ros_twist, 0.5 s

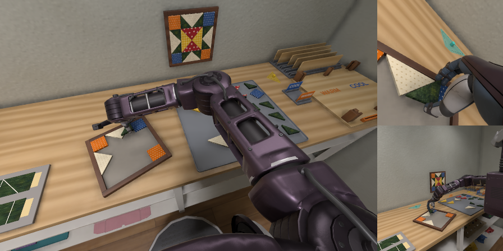R 555 99 43, 0 0 -100, 100 9 0, 42, tips 14 11 105, 20 66 106, 5 65 105, -8 34 52, -18 33 48. Base. Head -17 52. Camera 124 -23 518, 59 -18 -78, -29 -96 0

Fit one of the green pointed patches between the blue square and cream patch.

twist: {linear: {x: 0.000, y: -0.002, z: -0.025}, angular: {x: 0.00, y: -0.01, z: 0.02}}
gripper: {position: 0.041}
thumb: {thumb_x: 0.000, thumb_y: -0.006, thumb_z: 0.000}
index: {index_x: 0.002, index_y: 0.005, index_z: 0.000}
middle: {middle_x: 0.000, middle_y: 0.002, middle_z: 0.000}
ring: {ring_x: 0.000, ring_y: 0.000, ring_z: 0.000}
little: {little_x: 0.000, little_y: 0.000, little_z: 0.000}
cmd_vel: {linear: {x: 0.000, y: 0.000}, angular: {z: 0.000}}
head: {pan: 0.00, tilt: 0.00}
